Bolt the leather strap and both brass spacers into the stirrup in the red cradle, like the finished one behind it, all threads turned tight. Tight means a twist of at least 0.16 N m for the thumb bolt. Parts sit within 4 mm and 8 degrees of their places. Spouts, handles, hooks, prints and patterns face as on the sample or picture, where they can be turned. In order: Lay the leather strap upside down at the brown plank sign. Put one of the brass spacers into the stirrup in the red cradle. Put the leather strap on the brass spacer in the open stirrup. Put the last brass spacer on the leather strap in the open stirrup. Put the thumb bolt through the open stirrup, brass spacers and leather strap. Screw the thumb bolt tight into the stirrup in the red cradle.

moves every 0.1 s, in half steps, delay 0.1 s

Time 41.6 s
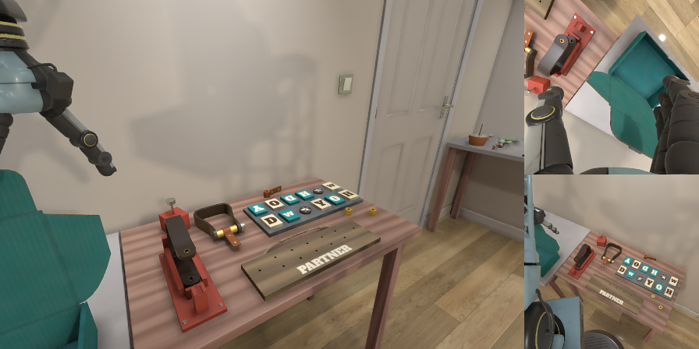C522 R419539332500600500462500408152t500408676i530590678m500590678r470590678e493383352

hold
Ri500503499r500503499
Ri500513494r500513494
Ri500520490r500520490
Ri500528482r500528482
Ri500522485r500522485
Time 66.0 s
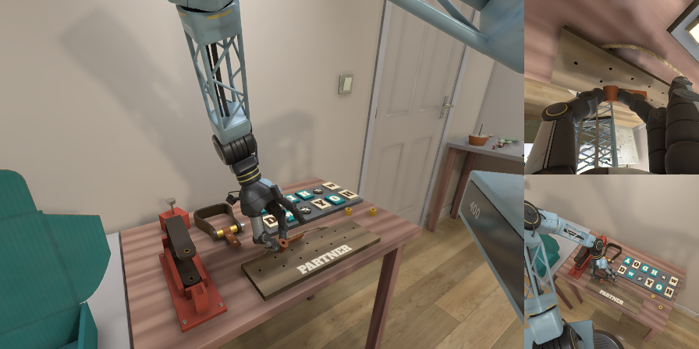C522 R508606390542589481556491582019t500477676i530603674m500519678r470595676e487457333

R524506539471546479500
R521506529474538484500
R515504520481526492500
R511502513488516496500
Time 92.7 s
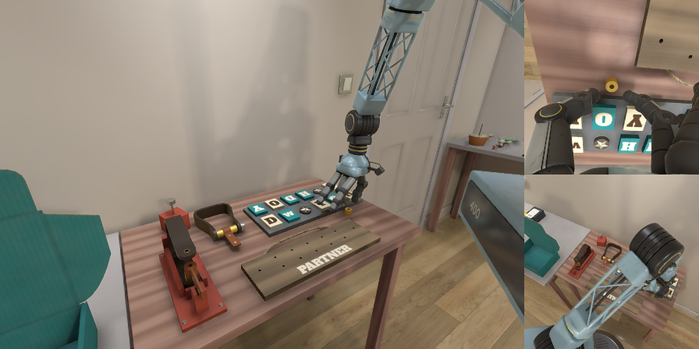C522 R575613452496600498417496445034t500470676i530624657m500527677r470621660e588440406

R500538497t500504499i500497503m500495499r500501499
R501528498t500501500i500499500m500499500r500503497
R500514500m500501500r500505496
Ri500504496m500503501
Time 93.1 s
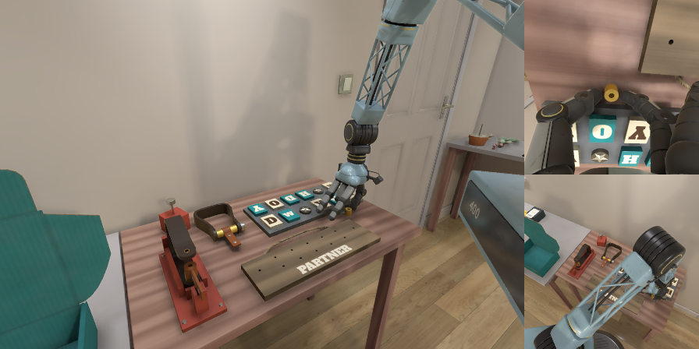C522 R574620452496600497417496445029t500472675i530621660m500524677r470620661e588444409

Ri500505496r500504496
Rr500501499
Ri500505496
Rt500503500i500501498m500497500
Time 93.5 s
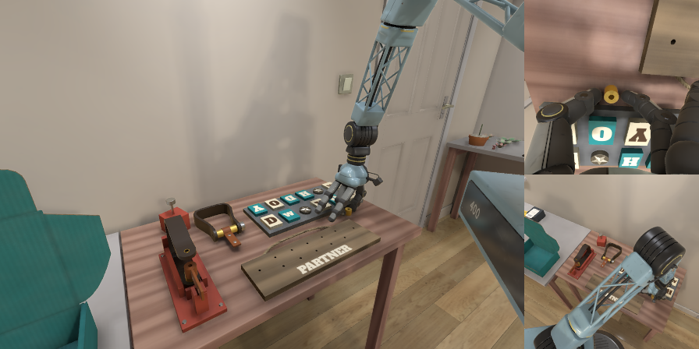C522 R574620452496600498417496445032t500471675i530624658m500527678r470625657e588444409

Rt500506500m500493500
Rt500509500m500490500
Rt500501500m500498499
Rt500503499i500502498m500494498r500496503
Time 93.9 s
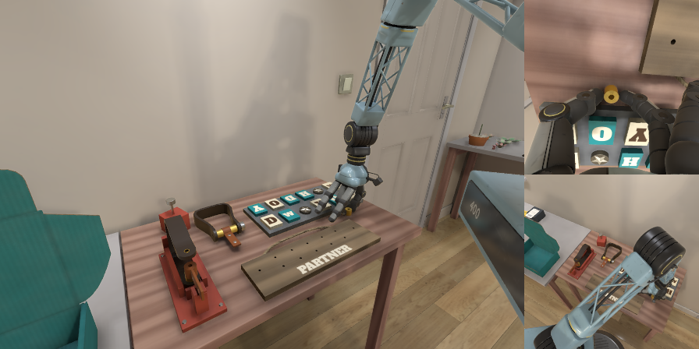C522 R574620452496600498417496445021t500477676i530620661m500521678r470625657e588444409

Rt500503498i500498501m500494497r500493506
R500494500t500505499i500496503m500493498r500493506
R500482500i500496503r500492506
R493468493t500504499i500498501r500492506
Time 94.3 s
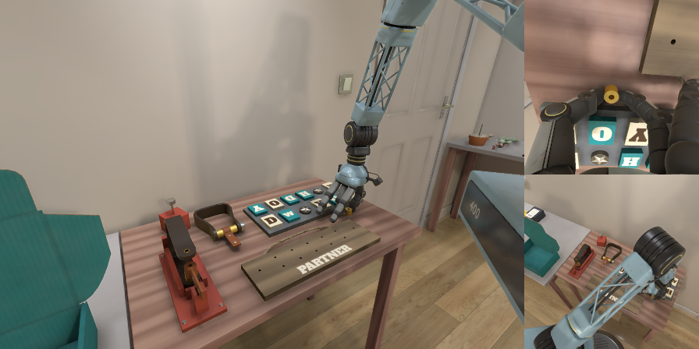C522 R574620452496600498417496445020t500477675i530613667m500520677r470618662e588443408

R479454478r500492506
R457450460i500501499r500492505
R435458439t500504499r500492505
R420470426e434460458
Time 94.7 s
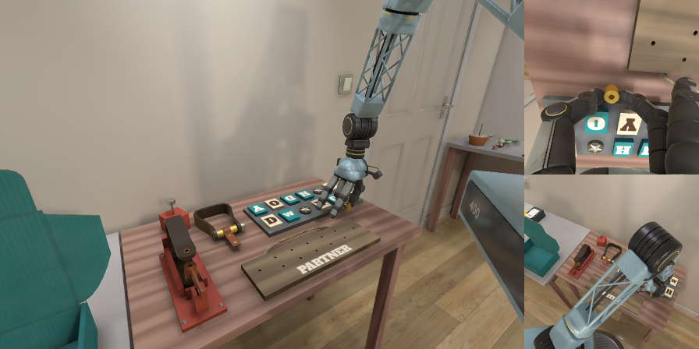C522 R569611447496600498417496445020t500477675i530607671m500520677r470608669e583435402

R416474421r500494503e428462456
R416472421
R420472423
R420474423r500498501
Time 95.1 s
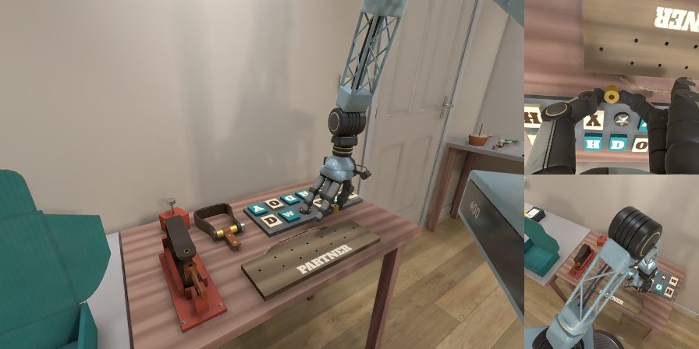C522 R552605431496600498416496445020t500477675i530606671m500520677r470602673e569427392

R418474422
R418472422
R418474422
R418474422
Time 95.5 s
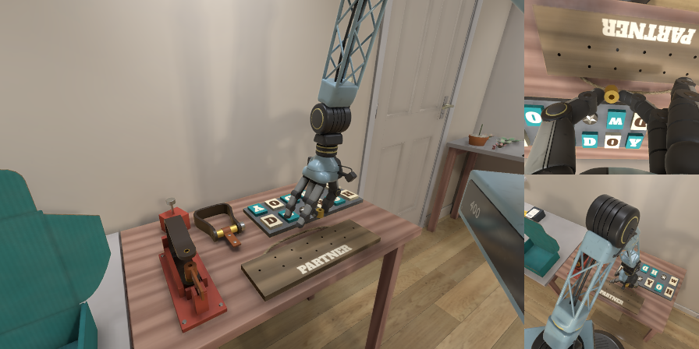C522 R536600416497600498416496445020t500477675i530606671m500520677r470600674e558421381

R415474423
R416472421
R418474422
R420474423e451480431
